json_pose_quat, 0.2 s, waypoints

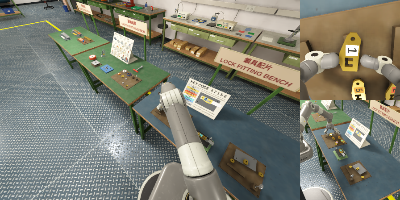R 624 402 15, 0 0 -100, 90 -43 0, 34, tips 0 -30 158, 30 124 157, 0 27 160, -30 125 157. Base. Camera 6 196 901, 55 33 -77, 51 -86 0
{"arm": {"position": [0.624, 0.402, 0.015], "rotation": [0.000, -0.846, -0.533, 0.001], "gripper": 0.034, "thumb": [0.000, -0.030, 0.158], "index": [0.030, 0.124, 0.157], "middle": [0.000, 0.027, 0.160], "ring": [-0.030, 0.125, 0.157]}, "base": [0.000, 0.000, 0.000]}

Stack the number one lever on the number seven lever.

{"arm": {"gripper": 0.025, "thumb": [0.000, -0.025, 0.158], "middle": [0.000, 0.022, 0.160]}, "base": [0.000, 0.000, -0.001]}
